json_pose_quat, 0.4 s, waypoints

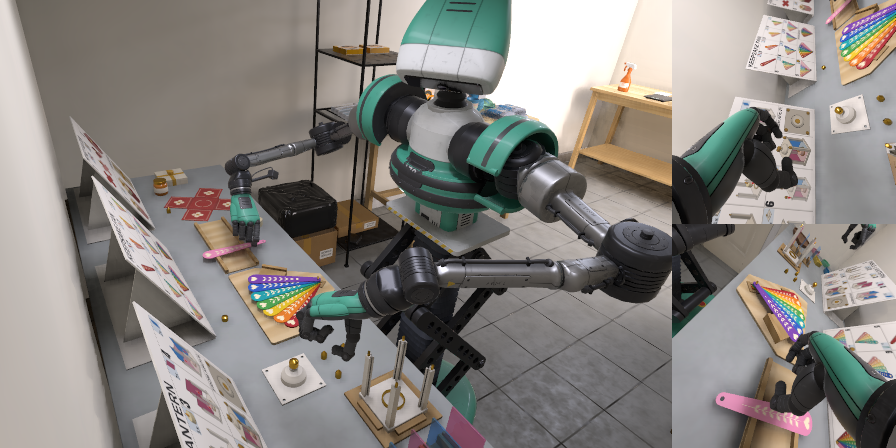R 413 -300 58, 7 1 -100, 13 99 2, 20, tips 17 23 106, 17 72 108, 6 44 74, -10 41 66, -22 39 59. L 513 279 202, 30 4 -95, -49 86 -12, 19, tips 16 -23 106, 17 -71 108, 7 -43 74, -10 -40 66, -22 -39 59. Base. Camera 800 742 747, -47 -73 -49, -86 51 6
{"right": {"position": [0.413, -0.300, 0.058], "rotation": [0.033, 0.064, 0.997, 0.007], "gripper": 0.020, "thumb": [0.017, 0.023, 0.106], "index": [0.017, 0.072, 0.108], "middle": [0.006, 0.044, 0.074], "ring": [-0.010, 0.041, 0.066], "little": [-0.022, 0.039, 0.059]}, "left": {"position": [0.513, 0.279, 0.202], "rotation": [0.154, -0.261, 0.953, -0.022], "gripper": 0.019, "thumb": [0.016, -0.023, 0.106], "index": [0.017, -0.071, 0.108], "middle": [0.007, -0.043, 0.074], "ring": [-0.010, -0.040, 0.066], "little": [-0.022, -0.039, 0.059]}, "base": [0.000, 0.000, 0.000]}

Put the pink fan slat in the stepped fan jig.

{"right": {"position": [0.427, -0.350, 0.036], "rotation": [-0.001, 0.003, 1.000, 0.009], "thumb": [0.016, 0.023, 0.106], "index": [0.017, 0.071, 0.108], "middle": [0.007, 0.044, 0.073], "little": [-0.021, 0.039, 0.059]}, "left": {"rotation": [0.154, -0.259, 0.953, -0.020], "gripper": 0.020, "index": [0.017, -0.072, 0.107], "middle": [0.007, -0.044, 0.073], "little": [-0.021, -0.039, 0.059]}, "base": [0.000, 0.000, -0.001]}
